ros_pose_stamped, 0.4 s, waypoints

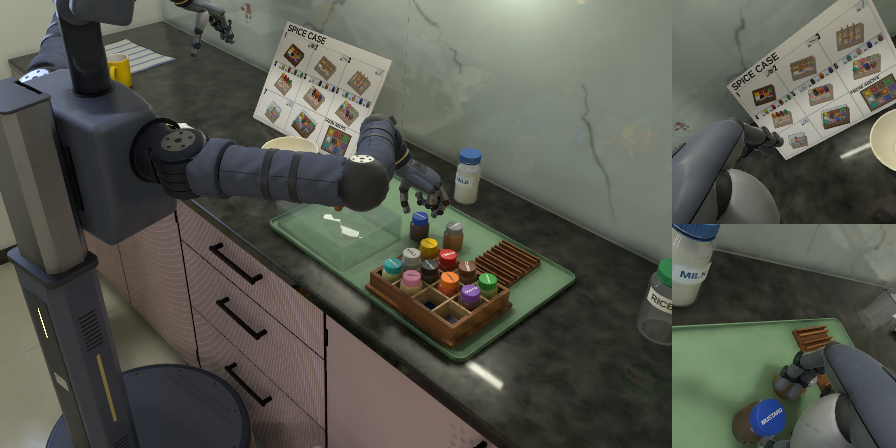R 524 -451 82, 0 0 -100, 52 -86 0, 45, tips 15 16 124, 24 77 125, 6 77 125, -10 41 66, -22 39 60. L 479 149 334, 0 0 -100, -100 0 0, 96, tips 15 12 123, 21 -106 124, 4 -106 125, -13 -107 122, -28 -104 102. Base. Camera -621 -1148 960, 63 52 -57, 64 -77 0
right_pose: {position: {x: 0.5245, y: -0.4515, z: 0.0817}, orientation: {x: -0.963, y: -0.269, z: 0.001, w: 0.002}}
right_gripper: {position: 0.0454}
right_thumb: {thumb_x: 0.0149, thumb_y: 0.0162, thumb_z: 0.1245}
right_index: {index_x: 0.0235, index_y: 0.0767, index_z: 0.1253}
right_middle: {middle_x: 0.0063, middle_y: 0.0766, middle_z: 0.1254}
right_ring: {ring_x: -0.0098, ring_y: 0.0407, ring_z: 0.0657}
right_little: {little_x: -0.0215, little_y: 0.0391, little_z: 0.0595}
left_pose: {position: {x: 0.4791, y: 0.1492, z: 0.3335}, orientation: {x: 0.707, y: -0.707, z: 0.000, w: 0.000}}
left_gripper: {position: 0.0960}
left_thumb: {thumb_x: 0.0151, thumb_y: 0.0120, thumb_z: 0.1231}
left_index: {index_x: 0.0211, index_y: -0.1057, index_z: 0.1242}
left_middle: {middle_x: 0.0040, middle_y: -0.1062, middle_z: 0.1253}
left_ring: {ring_x: -0.0125, ring_y: -0.1069, ring_z: 0.1216}
left_little: {little_x: -0.0281, little_y: -0.1044, little_z: 0.1022}
base: {forward: 0.0000, left: 0.0000, turn_left: 0.000}

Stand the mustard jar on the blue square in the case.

right_pose: {position: {x: 0.5251, y: -0.4518, z: 0.0635}, orientation: {x: -0.962, y: -0.272, z: 0.000, w: 0.001}}
right_gripper: {position: 0.0310}
right_thumb: {thumb_x: 0.0150, thumb_y: 0.0232, thumb_z: 0.1245}
right_index: {index_x: 0.0235, index_y: 0.0684, index_z: 0.1253}
right_middle: {middle_x: 0.0063, middle_y: 0.0684, middle_z: 0.1254}
right_ring: {ring_x: -0.0098, ring_y: 0.0406, ring_z: 0.0655}
right_little: {little_x: -0.0213, little_y: 0.0391, little_z: 0.0592}
left_pose: {position: {x: 0.4801, y: 0.1479, z: 0.3335}, orientation: {x: 0.707, y: -0.707, z: 0.000, w: 0.000}}
base: {forward: 0.0000, left: 0.0000, turn_left: 0.001}
